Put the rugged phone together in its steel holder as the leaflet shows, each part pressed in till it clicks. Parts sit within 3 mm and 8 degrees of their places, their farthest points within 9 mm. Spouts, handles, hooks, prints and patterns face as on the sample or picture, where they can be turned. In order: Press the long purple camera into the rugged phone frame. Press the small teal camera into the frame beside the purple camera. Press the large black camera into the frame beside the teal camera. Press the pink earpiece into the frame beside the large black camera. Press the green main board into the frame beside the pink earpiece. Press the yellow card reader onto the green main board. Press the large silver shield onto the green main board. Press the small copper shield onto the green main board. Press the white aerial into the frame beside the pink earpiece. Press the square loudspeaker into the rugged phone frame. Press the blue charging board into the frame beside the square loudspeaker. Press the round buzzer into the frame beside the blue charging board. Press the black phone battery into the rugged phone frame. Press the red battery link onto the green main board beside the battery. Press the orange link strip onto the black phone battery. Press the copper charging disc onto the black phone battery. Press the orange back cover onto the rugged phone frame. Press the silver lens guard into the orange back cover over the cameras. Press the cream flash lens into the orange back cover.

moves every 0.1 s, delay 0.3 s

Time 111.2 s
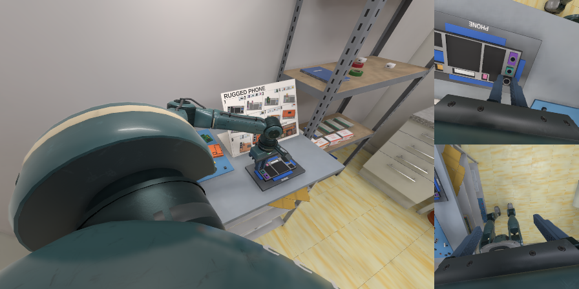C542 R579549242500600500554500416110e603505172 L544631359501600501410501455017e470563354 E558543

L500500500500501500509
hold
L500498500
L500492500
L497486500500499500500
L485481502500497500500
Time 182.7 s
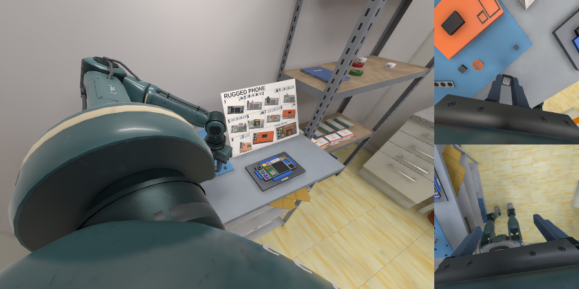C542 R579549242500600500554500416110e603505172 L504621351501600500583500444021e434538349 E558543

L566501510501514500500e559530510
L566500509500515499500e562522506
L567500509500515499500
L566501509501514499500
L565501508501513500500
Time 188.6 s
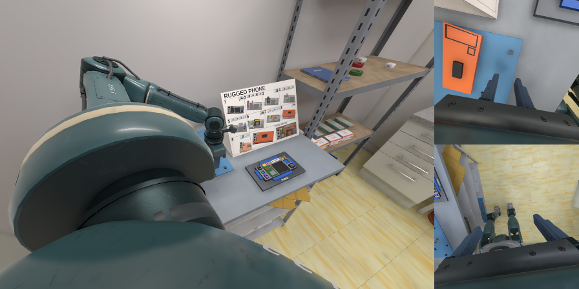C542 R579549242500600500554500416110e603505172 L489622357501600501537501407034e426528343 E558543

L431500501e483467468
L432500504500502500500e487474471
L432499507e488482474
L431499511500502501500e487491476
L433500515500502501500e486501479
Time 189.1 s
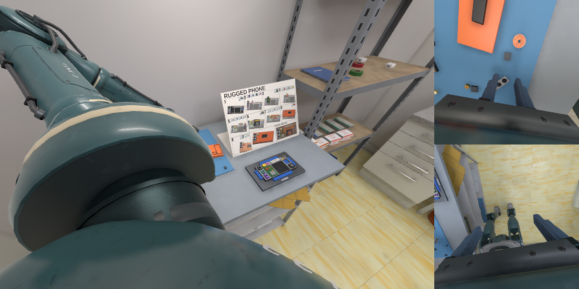C542 R579549242500600500554500416110e603505172 L453622356501600501534500406034e415509326 E558543

L434500520500503501500
L436500524500503500500
L437500528500503500500
L440500531
L444503535500502501500
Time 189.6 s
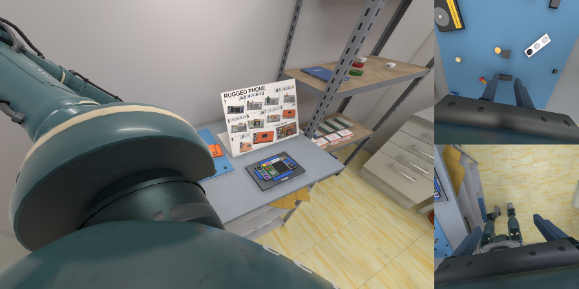C542 R579549242500600500554500416110e603505172 L418622365501600501531500405034e407511315 E558543

L450506537500502501500
L459510534
L469512527
L481512518
L491509510
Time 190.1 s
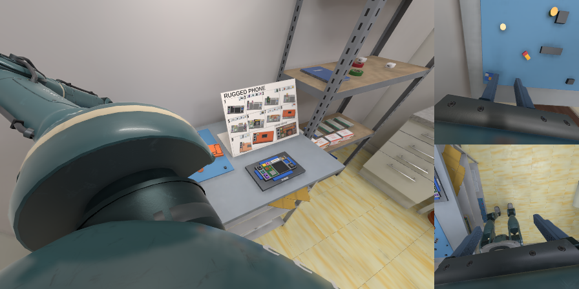C542 R579549242500600500554500416110e603505172 L390624381502600500529500404034e406528321 E558543

L496506505
L498504503
hold
hold
hold
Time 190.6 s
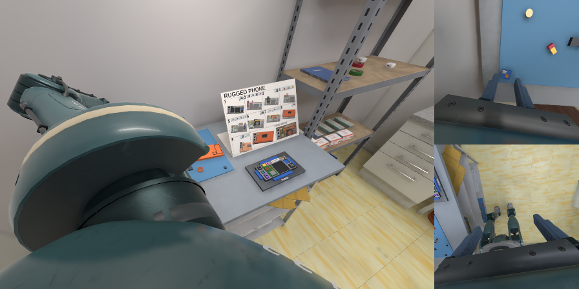C542 R579549242500600500554500416110e603505172 L385629386501600500528500404034e409536326 E558543

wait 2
L500506499
L500511499500501500500
L501512500
L500511500
L500508500
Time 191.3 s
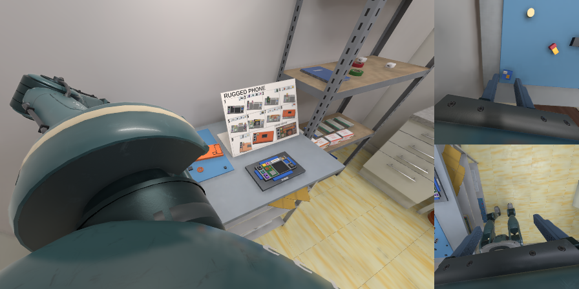C542 R579549242500600500554500416110e603505172 L385631386501600501528500404034e409538327 E558543

L500505500
hold
hold
hold
L500500500500500500466
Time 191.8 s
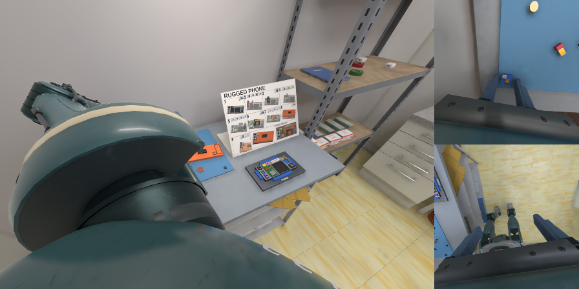C542 R579549242500600500554500416110e603505172 L385635386501600500528500404034e410540328 E558543

hold
hold
hold
hold
hold
L500499500
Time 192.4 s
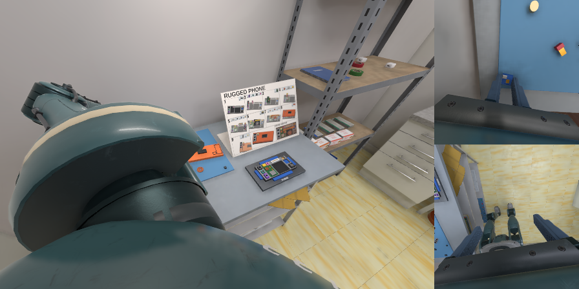C542 R579549242500600500554500416110e603505173 L385634387501600501528500404011e410540328 E558543

L500492500
L506482498
L517473496500501500500
L533472493500503500500
L549478491500506500500
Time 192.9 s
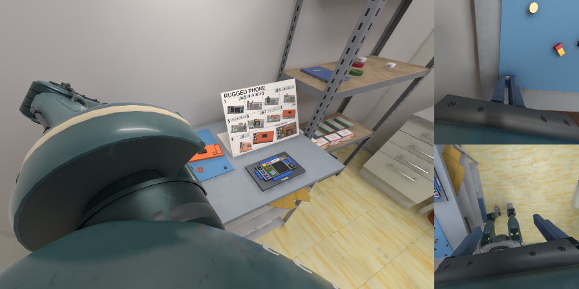C542 R579549242500600500554500416110e603505172 L385632386501600501528500404009e409537326 E558543

L560487489500509500500
L565495489500511499500
L567499489500514499500
L567501489499515499500
L566501489499515499500
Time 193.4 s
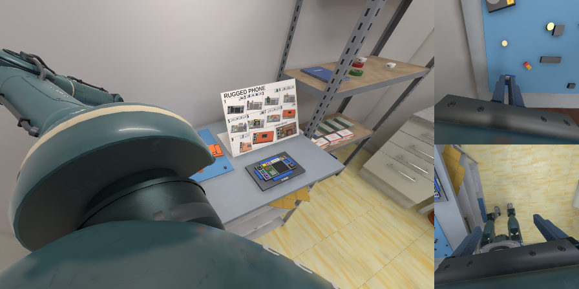C542 R579549242500600500554500416110e603505173 L407621382500600501518501402009e408521322 E558543

L567501489500515499500
L566501490500516500500
L566501491500516500500
L566501492499515500500
L566501493499515499500
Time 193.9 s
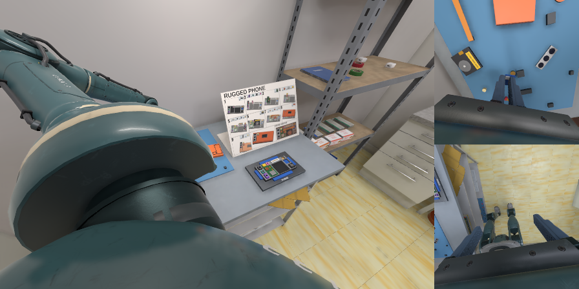C542 R579549242500600500554500416110e603505172 L442621377501600501491501400009e413518328 E558543

L565500493500516499500
L566500493500516500500
L567500493500515500500
L566501495500515500500
L566501496500515499500
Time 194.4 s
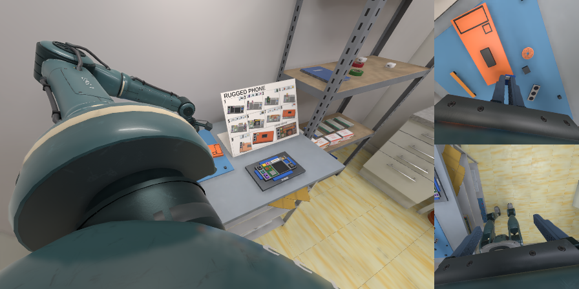C542 R579549242500600500554500416110e603505172 L476621373501600500463501407009e423528341 E558543

L566501495500515499500
L566500495501516500500
L566500496501516500500e552526516
L566500497500515500500
L567500498500515499500
